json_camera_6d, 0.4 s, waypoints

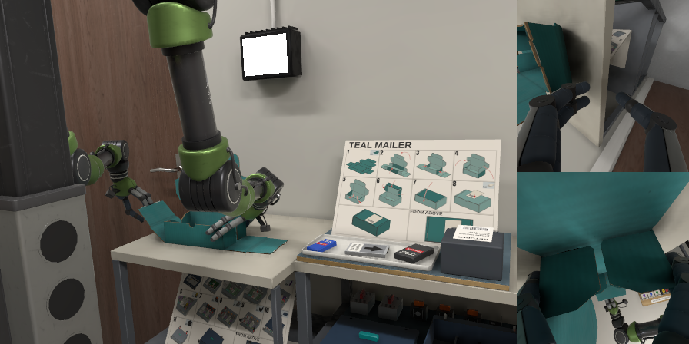R -93 181 1326, -66 66 37, -48 1 -88, 126, tips 0 -90 136, 12 89 137, -12 90 136. L -387 144 1497, 61 79 -4, -65 53 54, 37, tips 0 27 145, 12 -27 146, -12 -26 147. Base. Camera 418, -6 -99 -16
{"right": {"position": [-0.093, 0.181, 1.326], "rotation": [0.583, 0.753, -0.305, -0.477, 0.013, -0.879], "gripper": 0.126, "thumb": [0.000, -0.090, 0.136], "index": [0.012, 0.089, 0.137], "middle": [-0.012, 0.090, 0.136]}, "left": {"position": [-0.387, 0.144, 1.497], "rotation": [-0.447, 0.306, -0.841, -0.653, 0.530, 0.540], "gripper": 0.037, "thumb": [0.000, 0.027, 0.145], "index": [0.012, -0.027, 0.146], "middle": [-0.012, -0.026, 0.147]}, "base": [0.000, 0.000, 0.000]}

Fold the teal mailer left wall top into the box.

{"right": {"position": [-0.094, 0.182, 1.326], "rotation": [0.582, 0.754, -0.303, -0.476, 0.015, -0.879], "gripper": 0.126, "thumb": [0.000, -0.088, 0.136], "index": [0.012, 0.088, 0.138], "middle": [-0.012, 0.088, 0.137]}, "left": {"position": [-0.369, 0.146, 1.489], "rotation": [-0.450, 0.304, -0.839, -0.634, 0.553, 0.541], "gripper": 0.037, "thumb": [0.000, 0.027, 0.145], "index": [0.012, -0.026, 0.147], "middle": [-0.012, -0.026, 0.147]}, "base": [0.000, 0.000, 0.000]}
